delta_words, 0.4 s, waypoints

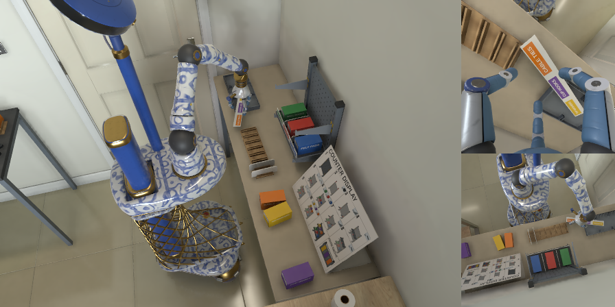R -45 1306 1319, -4 100 -7, -30 5 95, 76, tips 0 -46 147, 40 23 146, -40 23 147. Base. Camera 2217, -6 79 61, 100 8 0

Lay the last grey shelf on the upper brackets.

R left 9 down 36 away 17 tipaway 1 ccw 5i500500500m500500500 B500500500
